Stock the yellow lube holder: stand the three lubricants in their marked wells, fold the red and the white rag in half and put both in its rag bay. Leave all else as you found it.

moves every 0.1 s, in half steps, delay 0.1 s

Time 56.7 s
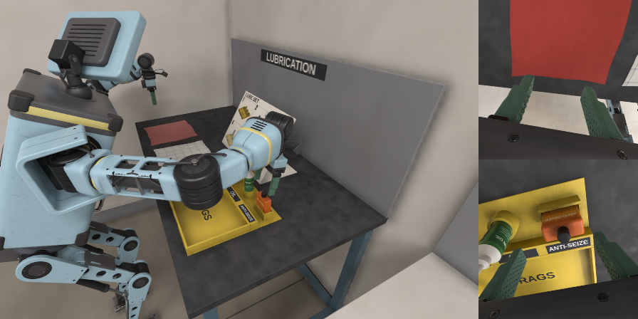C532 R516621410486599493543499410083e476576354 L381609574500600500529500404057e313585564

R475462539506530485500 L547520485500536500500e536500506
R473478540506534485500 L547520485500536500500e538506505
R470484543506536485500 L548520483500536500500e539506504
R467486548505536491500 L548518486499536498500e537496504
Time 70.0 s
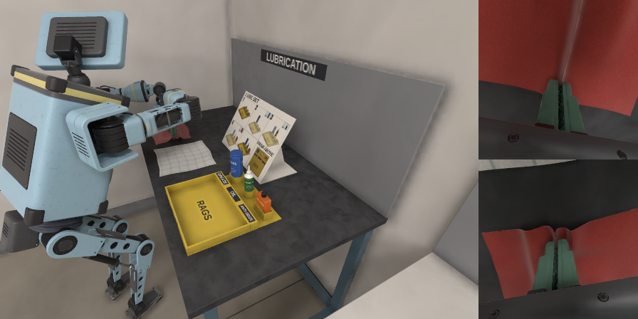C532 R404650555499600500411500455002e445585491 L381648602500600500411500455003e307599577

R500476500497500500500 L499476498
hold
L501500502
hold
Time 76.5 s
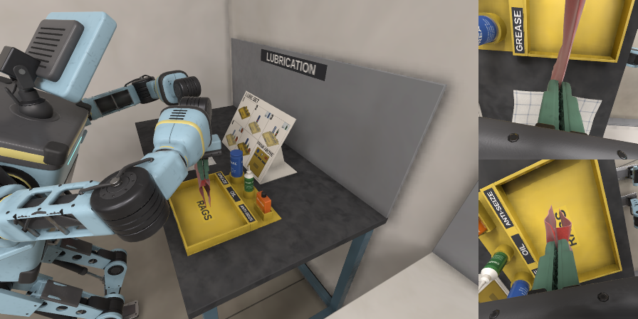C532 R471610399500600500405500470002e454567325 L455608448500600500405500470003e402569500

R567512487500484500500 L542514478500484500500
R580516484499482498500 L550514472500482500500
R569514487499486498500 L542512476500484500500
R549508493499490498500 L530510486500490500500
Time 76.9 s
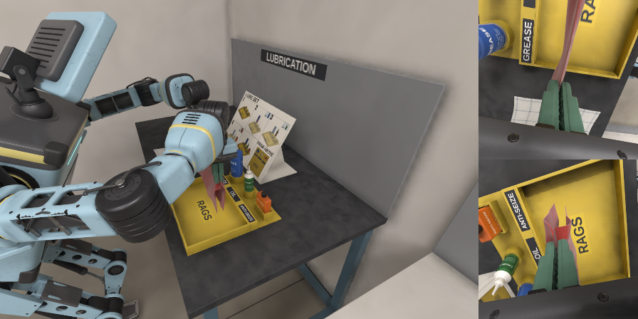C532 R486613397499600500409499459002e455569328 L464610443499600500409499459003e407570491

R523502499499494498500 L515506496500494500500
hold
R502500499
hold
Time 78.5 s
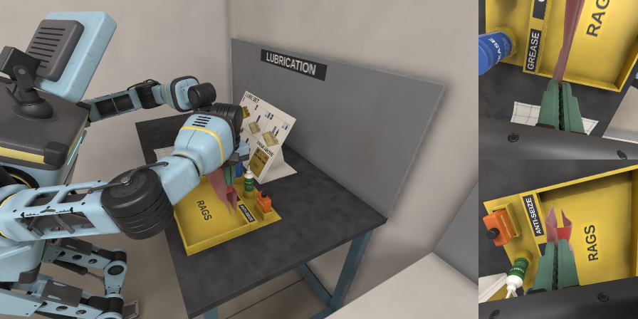C532 R490613396500600499410500456002e455569329 L467611442500600500410499456003e408571489

hold
hold
hold
R506522498 L507522499502502499500
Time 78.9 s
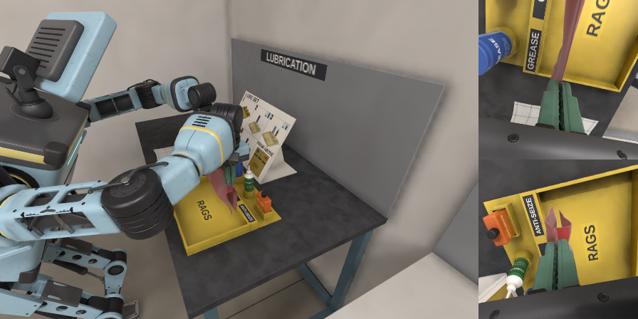C532 R490613396500600499410500456002e455569329 L467611442500600500410499456003e408571489

R509546495500502500500 L510544497
R494562487 L495560488500502500500
R473562480 L476562481e496528514
R458558477502500499500 L458558477e492524519
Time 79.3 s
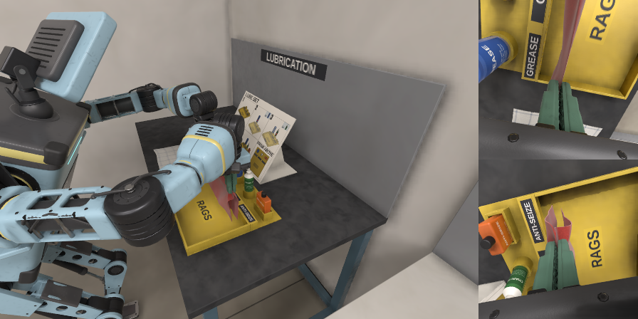C532 R489624394500600499410500457002e455575324 L467622440500600500410500457003e408577490

R450552477 L450552477e489526525
R450552477 L450552477e491528520
R453550477 L453550477
R455548477 L455548477500500500500
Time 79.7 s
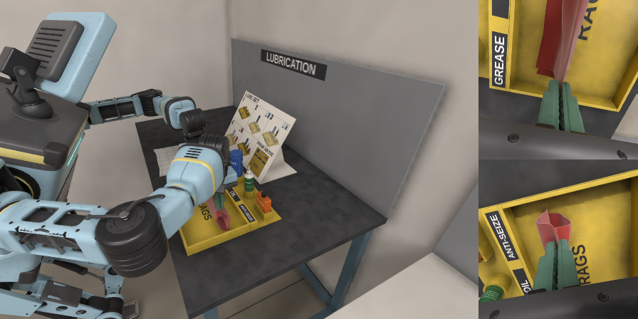C532 R479635389501600500410501457002e454581315 L457633435500600500410500457003e406582494

R451552475e492518468 L451552475
R453548477e490516466 L453550477
R455548477e490520469 L454548478
R461542481e491520476 L461542481
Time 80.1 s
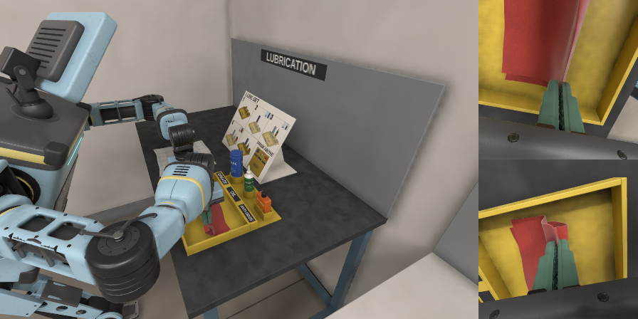C532 R468646384500600500410500457002e451585308 L446644430501600500410501457003e405589496

R469534484e493512482 L469532484
R484518493e497506490 L482518491
R495506497501500502500
hold
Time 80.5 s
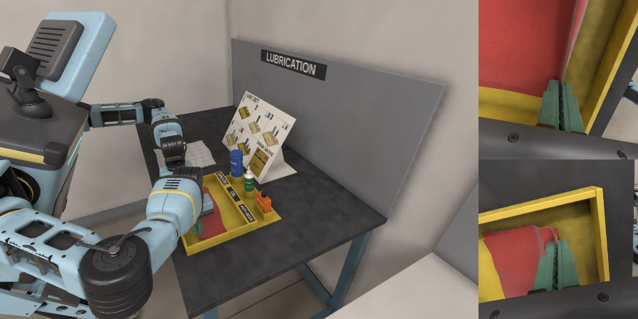C532 R463652382500600500410501457002e450587306 L441650428500600500410500457003e405591496

hold
R500502500500500500524 L500500500500500500524
hold
hold
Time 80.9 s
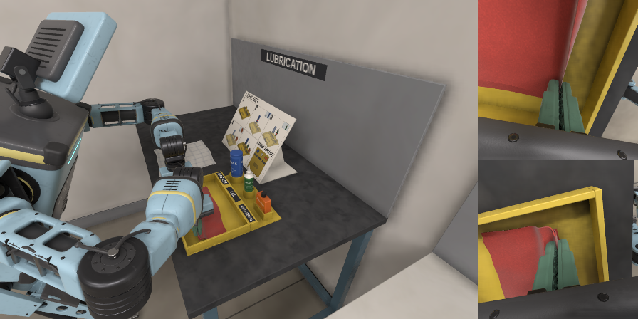C532 R463652381500600501410500457011e450587305 L441650428500600500410500457016e405591496

hold
hold
hold
R500476503 L501478504
R498450510 L501458514
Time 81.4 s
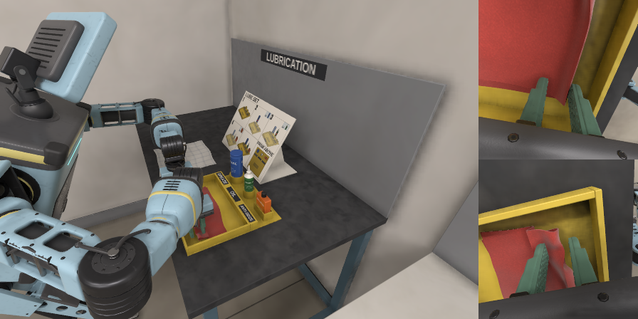C532 R463652381500600501410500457026e450586306 L441650428500600500410500457027e405590496

R490434535500506500500 L502448543500504500500
R480436561498512501500 L499450571500508500500
R475456586497516500500 L500462591500514500500e456472562
R470482599497520500500 L500480601500518500500e450482562
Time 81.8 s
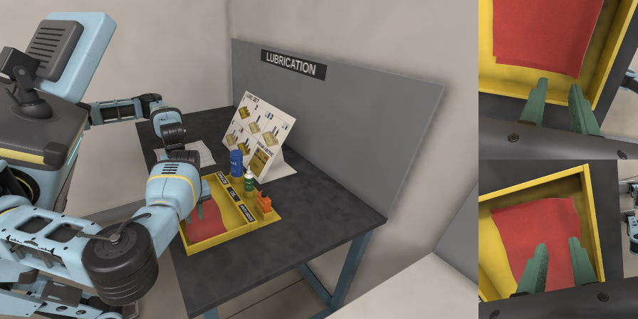C532 R460638391500600500407500462026e454581317 L441639439501600500408501461027e399584506

R468494606500522500500 L500492604501518502500e447492559
R468500606500520500500 L500498604500518503500e445498556
R469500604500520500500 L501500605500516500500e444498551
R472500595502518499500 L500500604500514500500
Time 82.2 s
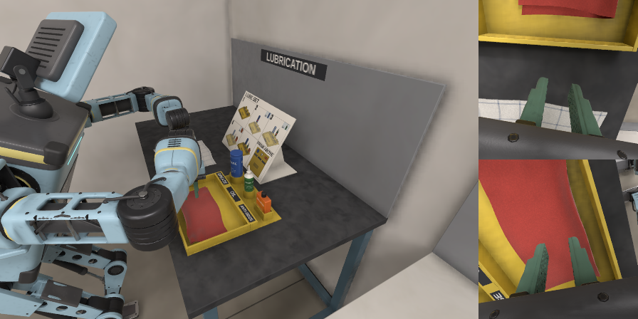C532 R454637414500600499403499477026e456581341 L441637462500600500403500474027e386583519

R477500573502514499500 L499500599501514502500
R484500550501510502500 L501500592500514500500
R492500525 L500500570500512500500
R498500507502502499500 L499500550502508499500
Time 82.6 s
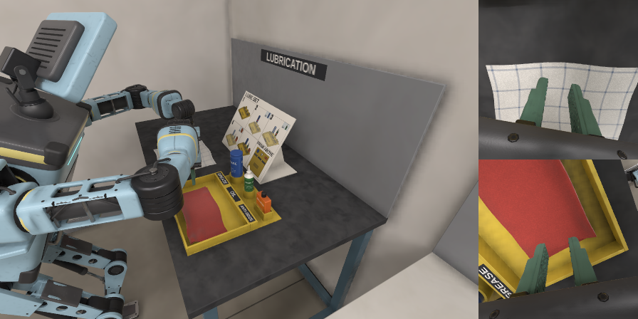C532 R449637429499600499401499487026e454581352 L442637483500600499401500484027e377584526

L499500524
R502500499 L501500507
L500500500501500502500
hold
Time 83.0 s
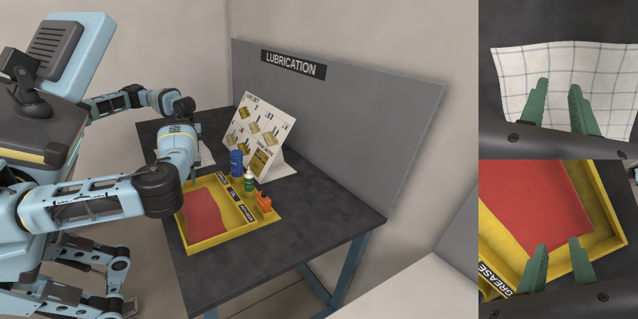C532 R449637429500600500401500488026e454581352 L442637488501600500401501487027e375584527

hold
B500501501
B503505507
B507512519
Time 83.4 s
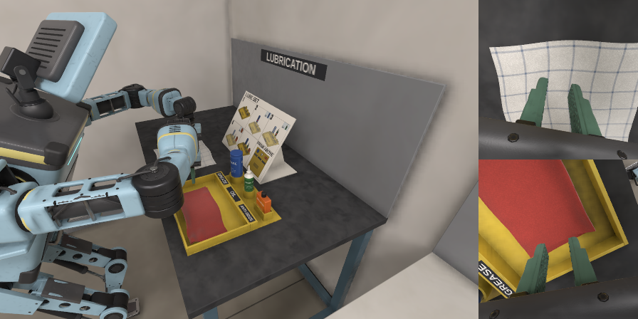C532 R449637430500600500401500487026e455581354 L441637489500600501401500486027e375584528

B511520533
B514526543
B516530549
B516531549
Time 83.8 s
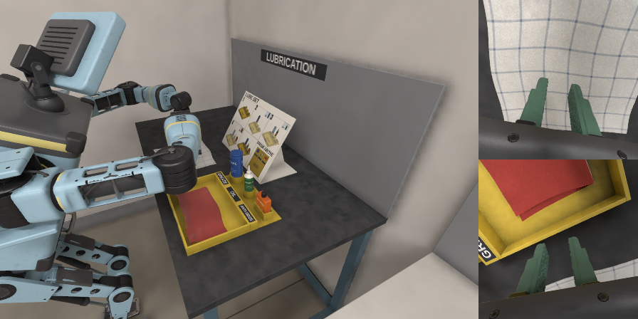C532 R445637456500600500403500475026e460581380 L430637513500600501403500474027e359584544

B515529546
B512523538
B509516528
L502498496 B505508515
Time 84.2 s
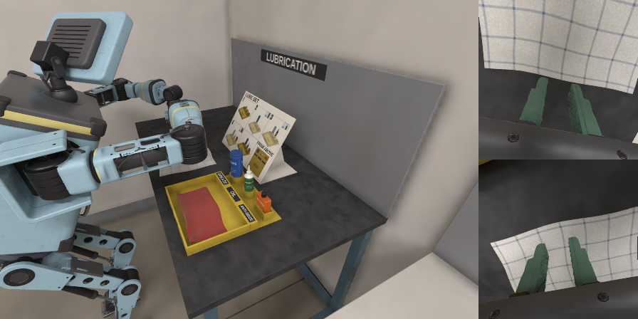C532 R438637481500600499407500463026e462581407 L416637536500600500407500463027e343584557

hold
hold
L500498497500500500500
hold
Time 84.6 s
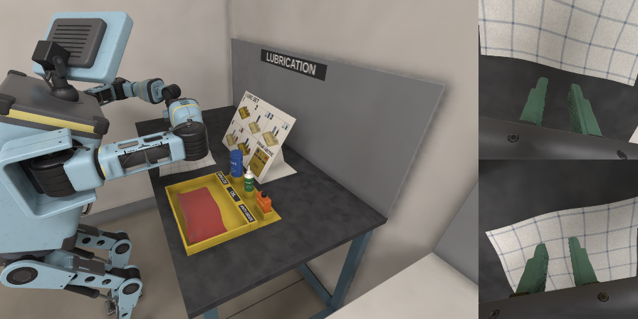C532 R438637481500600500407500463026e462581408 L416637536500600500407500462027e342584558

hold
hold
L500500500
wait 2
R498518501500500500530 L502514490500500500530
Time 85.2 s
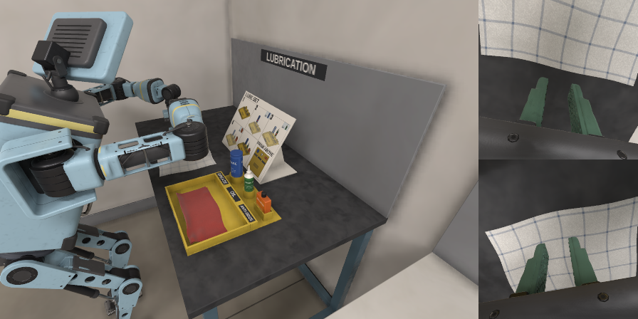C532 R438637481500600500407500463026e462581409 L416637536500600500407500462027e342584558

R494536502 L505530481
R494552502 L505548475
R494560502 L505556475
R497554503 L504550483
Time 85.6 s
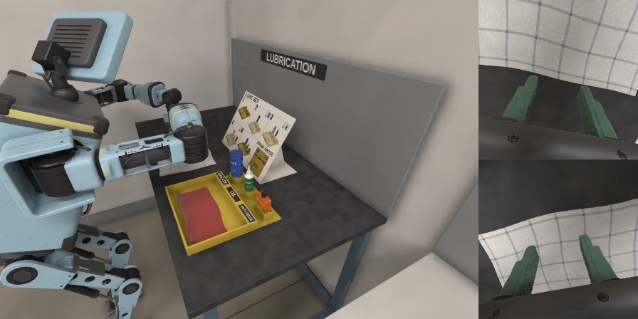C532 R437646482500600500407500463056e462587410 L417645532500600500407500462057e344589557

R498540501 L502538493
R500528500 L499528498
R500520500 L499522498
R500512500 L500512500
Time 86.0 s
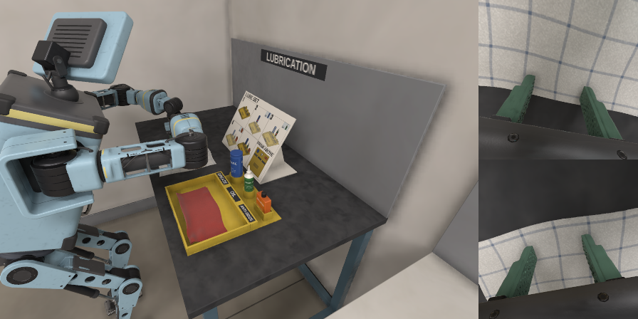C532 R437654482500600500407500463056e461590410 L417653531500600500407500462057e345592556

hold
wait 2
R500504500 L500504500
R500508500 L500506500
R500510500 L500508500
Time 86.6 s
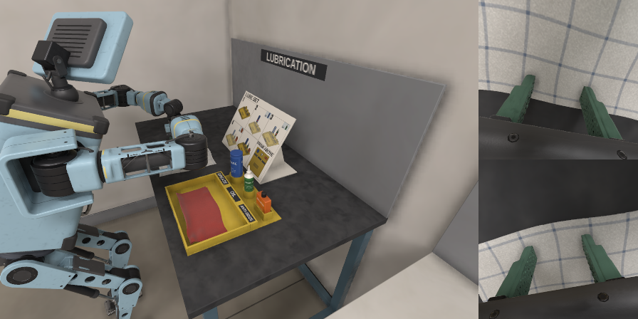C532 R437655482500600500407500463056e461591410 L417654531500600500407500462056e345592556

R500514500
hold
hold
R500512500
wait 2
R500512500500500500490 L500508500498500501490
